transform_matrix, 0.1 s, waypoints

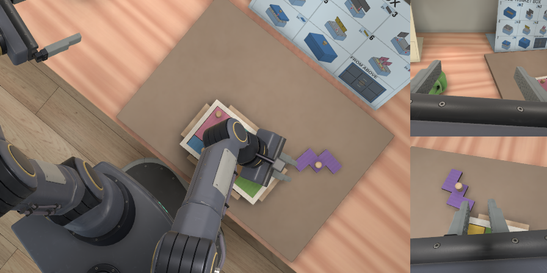R 460 -32 90, 37 -61 -70, -85 -53 0, 27. L 256 484 286, 92 -9 -39, -5 -99 10, 110. Camera 304 83 1384, 4 4 -100, 81 -58 1
right matrix: 0.372 -0.849 0.374 0.460 -0.594 -0.528 -0.607 -0.032 0.713 0.004 -0.701 0.090; gripper: 0.027
left matrix: 0.398 -0.051 0.916 0.256 0.069 -0.994 -0.086 0.484 0.915 0.097 -0.392 0.286; gripper: 0.110

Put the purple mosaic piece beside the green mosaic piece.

right matrix: 0.247 -0.938 0.243 0.522 -0.672 -0.347 -0.654 -0.050 0.698 -0.002 -0.716 0.065
left matrix: 0.398 -0.052 0.916 0.256 0.068 -0.994 -0.086 0.484 0.915 0.096 -0.392 0.286
